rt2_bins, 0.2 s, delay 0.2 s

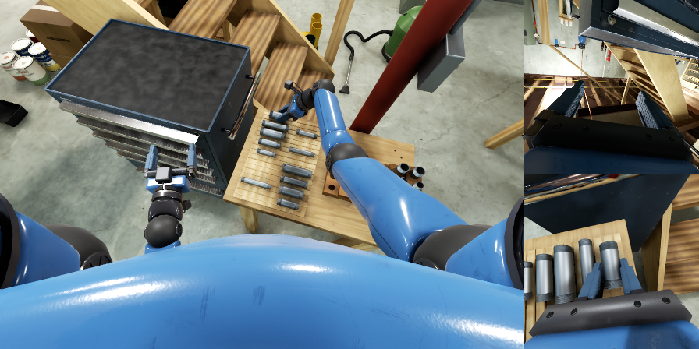R 695 -79 857, 18 57 -80, 95 -30 0, 32. L 398 244 1078, 99 9 -5, -9 100 0, 94. Base. Head 0 66. Camera 90 0 1601, 41 0 -91, 0 -100 0

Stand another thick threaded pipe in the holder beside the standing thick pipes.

0 111 109 146 103 121 128 194 128 128 128 128 128 128 0 128 128 128 128 128
